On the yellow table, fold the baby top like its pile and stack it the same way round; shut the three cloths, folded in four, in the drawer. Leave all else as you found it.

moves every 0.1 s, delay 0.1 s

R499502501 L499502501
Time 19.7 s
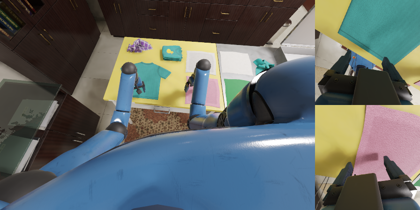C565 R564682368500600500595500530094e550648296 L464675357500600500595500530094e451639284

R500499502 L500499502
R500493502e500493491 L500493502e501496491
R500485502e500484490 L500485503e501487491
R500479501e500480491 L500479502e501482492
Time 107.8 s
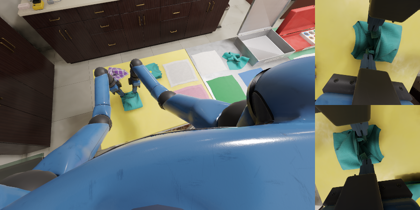C566 R457695368480595475465517592001e514629315 L436694360529595490530481406003e434634286

R498511505496499498500 L498511505496500499500
R499507502 L499506502498500499500
hold
hold
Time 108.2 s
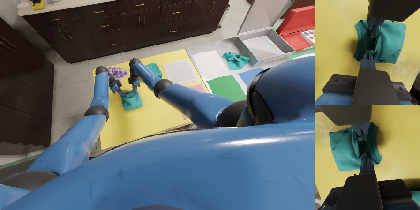C566 R456698370482594470465522591001e509618324 L435698362531594485528475407003e432626295

hold
R501501500498500500500 L497501500499500500500
R501501502 L495501501498500500500
R500501503498500499500 L494500501498500500500
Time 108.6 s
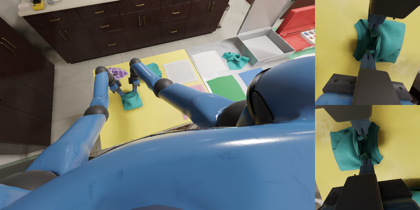C566 R456698370482593469465524591001e508618325 L434698363531594484528475408003e432626296

R500501502498500499500 L494500501498500500500
R501500502 L494500501498500499500
R501500503499500500500 L495500501
R501501502 L497500501499500500500
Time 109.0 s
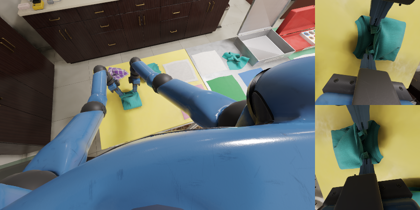C566 R457698370483593467465526590001e507613328 L432697363532593481528472408003e430622298

hold
hold
L500501500
hold
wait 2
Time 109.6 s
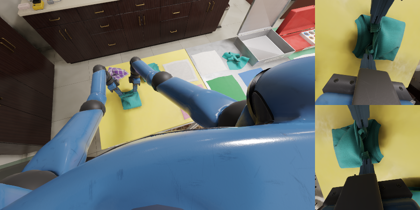C566 R457698371483593466465526590001e507611330 L431697363532593481528471409003e430621300

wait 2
R499502502500500500510 L499502502501500500510
R498503504501500500522 L498502504502500500520
R497504507504500501500 L498503506504500501500
R496505509506500501522 L498504508505500502523
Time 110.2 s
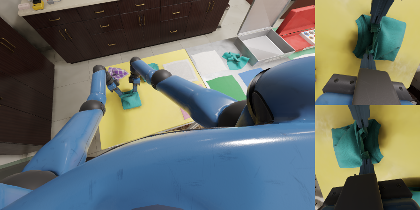C566 R457698371483593467465526590004e506609331 L431698364532593482528473408003e429621300

R496505510506501501500 L497504510506500502500
R494502513506501502500 L496503512506499502500
R494502514506501502500 L496503513506499502500
R493502515506501502500 L496502514506499502500
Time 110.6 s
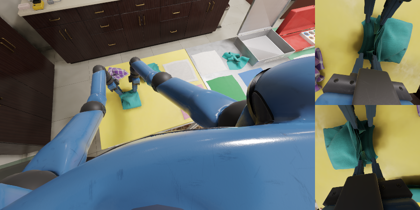C566 R455699376481595475466517592026e506611329 L429699368530595490530481406026e430622299

R494503513506500502500 L496501513506499502500
R496502512506500502500 L496501512506499502500
R499501508505501502500 L496500508506499501500
R501498505505501502500 L497499505505499501500
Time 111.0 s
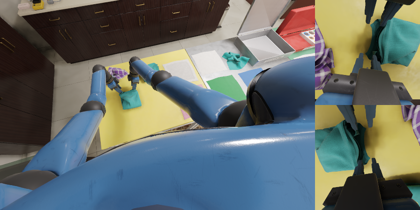C566 R453699381478596484466508594026e506611329 L428699373527596499531491405026e430622299

R502496502506501501500 L497496503505499502500
R502492502506501501500 L497493503506500502500
R502489501505501502500 L497492502505500501500
R502487501504501502500 L498489502505499501500
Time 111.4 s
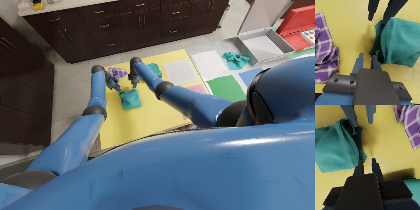C566 R454697383476597493467499594026e511622322 L426697375525597508532499405026e430626294

R502487501504500501500 L499488502505499502500
R502486502505500501500 L499488501505499502500
R502488500504501501500 L499489501
R501491500503501501500 L500493500502500500500
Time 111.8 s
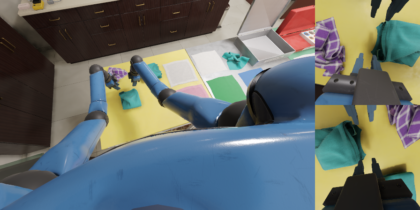C566 R455690383474596500468492594026e514628317 L426691376522596515533507406026e431631289

R500496500 L500497500
L500500500
hold
hold
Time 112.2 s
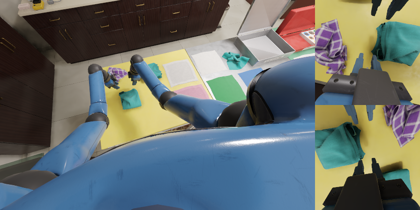C566 R455688383473596502469489594026e515630315 L425689376522596517533509406026e431632288

R504499498500501500500 L501501497500500501500
R509497496500503500500 L502500495500500501497
R514496493499506499500 L504499492499500501500
R517495492499508498500 L505498491498500501500
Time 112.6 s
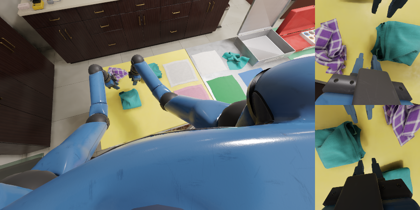C566 R457687382473596503471489595026e517632313 L426689375521596517533509406026e432633287

R519495490500509498500 L505498490498500502500
R520494490500509498500 L505499489
R520494490499509498500 L505500490499500502495
R520495490499509498500 L504500491498500502492
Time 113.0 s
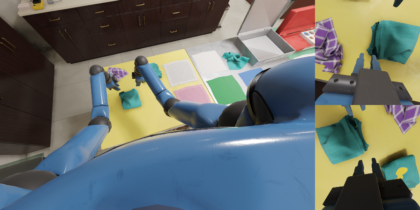C566 R465684378476597506483490598026e521637308 L428687371519597515533508406023e434635284

R520496490499509498500 L504500492498500502500
R520496490499509498500 L504501492498501501500
R520496489500509498500 L504502491498501501500
R520497489500509498500 L503501492498500502497
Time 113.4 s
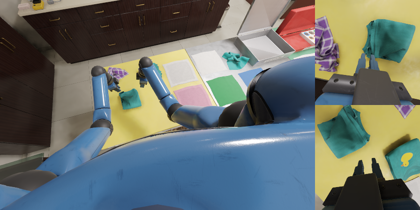C566 R474681374479598508497492600026e526641302 L430687367517598512533506406015e435637282

R520498489499510498500 L503501493
R521498490500511498500 L503501494498500501500
R521498490500511498500 L503502493498500502500
R521498489500512498500 L503504493498500502500
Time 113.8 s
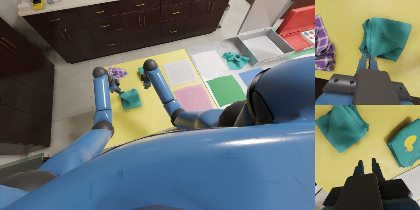C566 R483680369484598511512491599026e531645296 L431687364515598510532504406012e437638280

R521498489501512498500 L503505493498500501500
R521499488501512498500 L502505494498500501500
R521499489500512498500 L502505495498500501500
R520499489500512498500 L502506496498500501500
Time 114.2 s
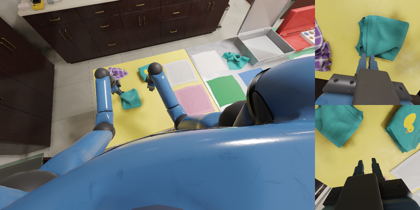C566 R492678364488598514529490595026e535648289 L432689361512599507532502405012e438639278

R520500489500512498500 L502507497498500502500
R520501490501512498500 L501507498
R521501489500513500500 L500508499499500501500
R522501488499514501500 L499510501499500501500
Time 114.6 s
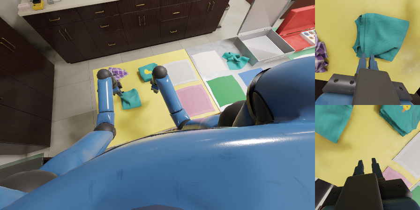C566 R501678359494598516546488588026e539649283 L433691359510599504532501405012e438639278

R521501489499514502500 L499511504
R518501491499513502500 L498512506500501501500
R512501494499510501500 L497513509
R505501497500507501500 L496514512500500501500
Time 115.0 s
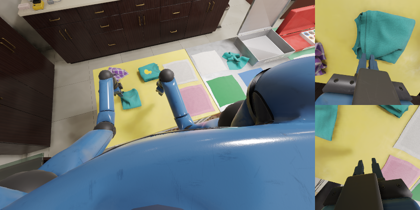C566 R510677354494598516564491576026e543651277 L432696361509600503532500405012e438638280

L495514515
R500502500500501500500 L495512517
L495508515
L496505511
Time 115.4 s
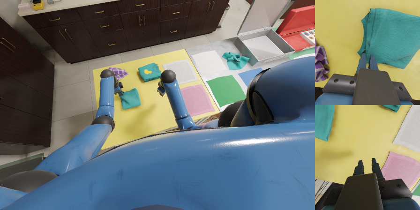C566 R511678354495598517569492572026e544651276 L430701367508600503532500405012e437634287

hold
R500500500
L500501500
hold
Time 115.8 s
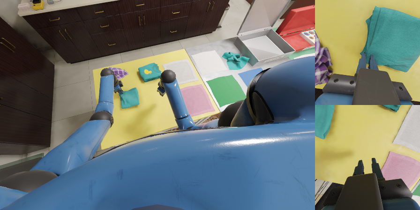C566 R511678354495598517569492572026e543651276 L429702370508600503532500405012e436631290

hold
hold
hold
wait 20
L500495500
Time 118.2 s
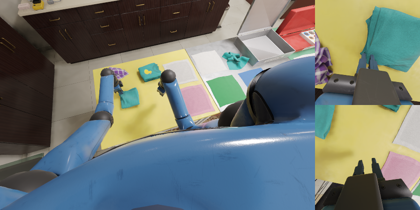C566 R511678354495598517569492572026e543651276 L429702370508600503532500405012e436631290

L500488500
L500483499
L502482497499500500509
L507486492
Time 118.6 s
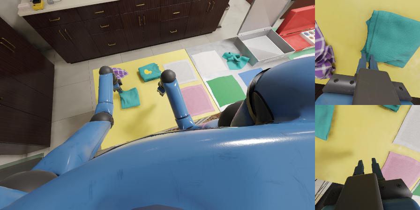C566 R511678354495598517569492572026e543651276 L430696369508600503532500405012e437632289

L514491488499501502517
L520495483499501503500
L524497480499501503518
L523500479499501503500
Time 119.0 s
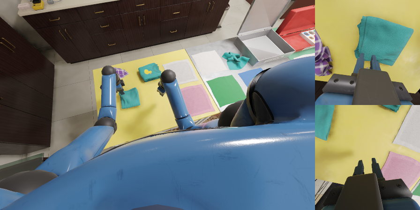C566 R511678354495598516569492572026e543651276 L436692363505600502531500405028e440636284

L520503481499501502500
L519506483499501501500
L518508485499501501500
L514508488499501502500
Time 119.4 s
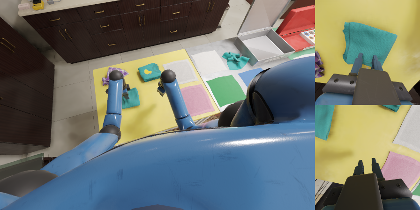C566 R511678354495598517569492572026e543651276 L445693355502600500529500404030e444641276

L510507491
L506504495
hold
hold
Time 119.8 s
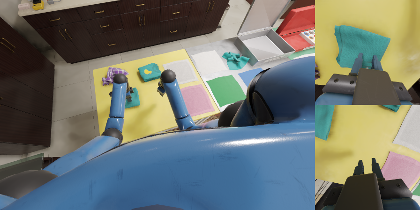C566 R511678354495598517569492572026e543651276 L449695352500600500529500404030e446643272

hold
L499503503
L498505506
L498507507
L498509507
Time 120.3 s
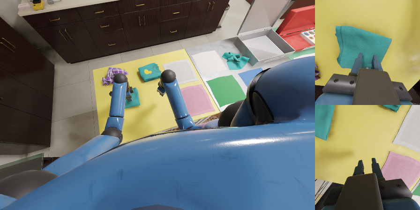C566 R511678354495598517569492572026e543651276 L448696353500600500529500404030e446642274

L498510506501501500500
L499511503
L500510501
L500507500
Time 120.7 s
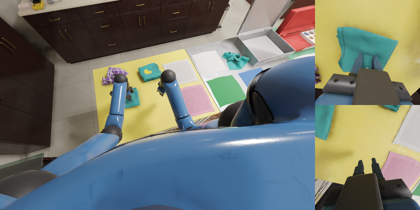C566 R511678354495598517569492572026e543651276 L448700355500600500528500404030e446641275

L500504500
hold
hold
hold
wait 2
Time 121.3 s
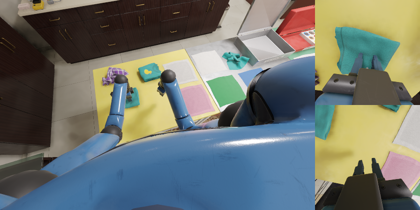C566 R511678354495598517569492572026e543651276 L448701356500600500528500404030e446641275

hold
L500502500
hold
L500502500
L500502500
L500502500
L500502500
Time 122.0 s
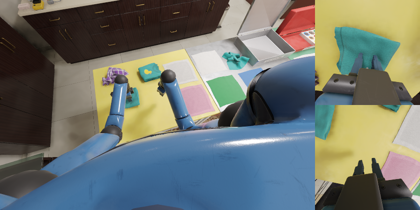C566 R511678354495598517569492572026e543651276 L448702356500600500528500404030e446641275

hold
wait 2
L500503500
hold
hold
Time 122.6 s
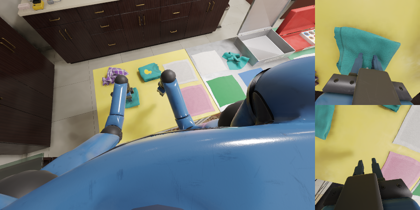C566 R511678354495598517569492572026e543651276 L448702356500600500528500404030e446641275

L500502500
hold
hold
L500502500
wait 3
L500502500
hold
L500502500
L500502500
hold
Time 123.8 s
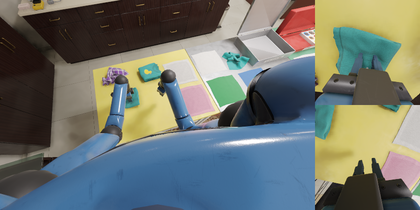C566 R511678354495598517569492572026e543651276 L448703356500600500528500404030e446641276

L500502500
hold
L500502500
hold
L500502500 B499499500
B497499500
B496500500
B496501500
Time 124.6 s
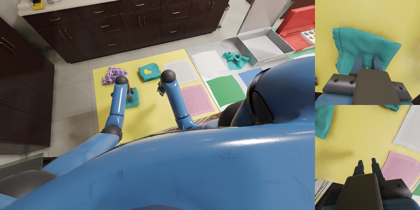C566 R511678354495598516569492572026e544651276 L448703355500600500528500404030e446641275

B496500500
B495500500
B494500500
B493500500
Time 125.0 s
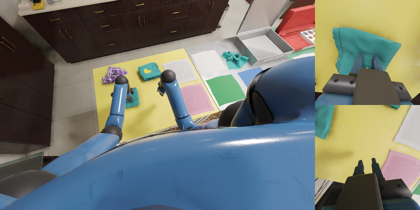C566 R511677354495598517569492572026e544651276 L448703356500600500528500404030e446641276

B492500500
B492500500
B491500500
B491500500
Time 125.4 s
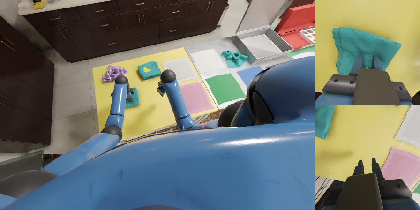C566 R511678354495598517569492572026e543651276 L448703356500600500528500404030e446641276

B490501500
B490501500
B490500500
B490500500
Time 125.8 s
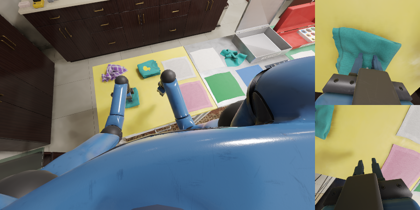C566 R511678354495598516569492572026e543651276 L448703355500600500528500404030e446641275

B489500500
B489500500
B489500500
B490500500
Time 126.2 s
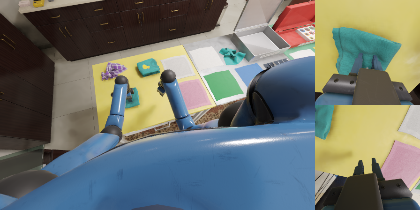C566 R511678354495598517569492572026e543651276 L448703356500600500528500404030e446641275

B490500500
B490500500
B490501500
B490501500
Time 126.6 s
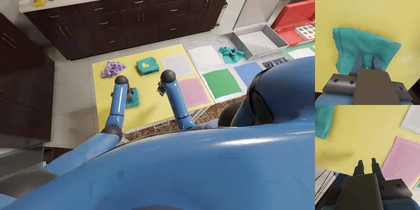C566 R511678354495598517569492572026e543651276 L448703356500600500528500404030e446641275

B491500500
B491500500
B492500500
B493500500
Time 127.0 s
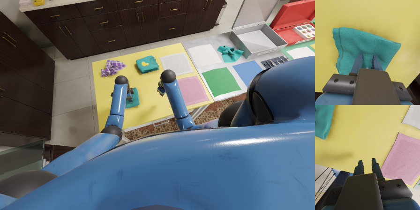C566 R511677354495598517569492572026e544651276 L448703356500600501528500404030e446641276

B494500500
B495500500
B496500500
B498500500
